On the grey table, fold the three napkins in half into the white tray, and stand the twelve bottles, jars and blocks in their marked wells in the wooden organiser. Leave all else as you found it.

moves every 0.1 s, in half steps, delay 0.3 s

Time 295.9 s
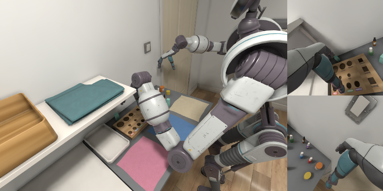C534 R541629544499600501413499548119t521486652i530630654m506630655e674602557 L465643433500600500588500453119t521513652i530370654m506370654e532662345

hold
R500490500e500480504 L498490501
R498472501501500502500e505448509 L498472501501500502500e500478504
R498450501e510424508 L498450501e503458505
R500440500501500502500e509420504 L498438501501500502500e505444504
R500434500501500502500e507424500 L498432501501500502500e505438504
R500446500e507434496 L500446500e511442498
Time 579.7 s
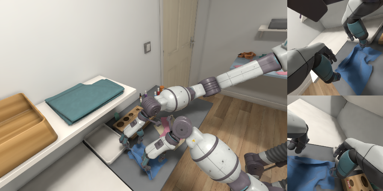C534 R468667372492600497407491465050t521523653i530593654m506593654e596626440 L497668343492600497592509538049t521477653i530407654m506407654e608666290

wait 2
R505506509502496499500 L506506513500496500500e497500507
R508512516501492497500 L511512529501492497500
R511522526501488494500 L515520540501490494500
R512530530503484493500 L517528546503488493500
R510538527503482493500 L515536540503486493500
R508540516503484493500 L512540530503486493500
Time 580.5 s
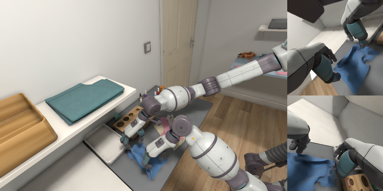C534 R470670375494600497408493460050t521523653i530593654m506593654e596626442 L499670347494600497590507542049t521477653i530407654m506407654e608667294

R505546511503490493500 L506544517501492494500
R503550505502494496500 L503548512502496496500e511504507
R502544503 L500540504e505502492
R501532502502498499500 L501528502502498499500e498498485
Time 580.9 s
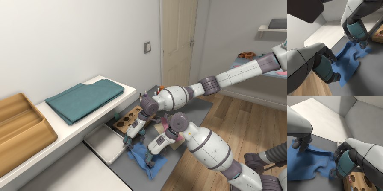C534 R472678380499600499413499451050t521523653i530593654m506593654e597626443 L501679355499600499587502550049t521477653i530407654m506407654e610668302

R501518502 L503514501
L500504500
hold
L500500500
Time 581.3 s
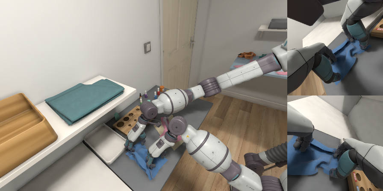C534 R472685380500600500414500449050t521523653i530593654m506593654e597628441 L502685355500600500586500551049t521477653i530407654m506407654e610668300

hold
R500502500 L500502500
L500504500
R500504500 L500506500
Ri499501501 L500506500
L500506500
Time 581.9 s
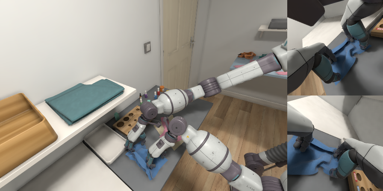C534 R472686380500600500414500449050t521523653i530593654m506593654e597628441 L502686355500600500586500551049t521477653i530407654m506407654e611668300

R500504500 L500506500
Ri500501500 L500506500
hold
Lt500501500
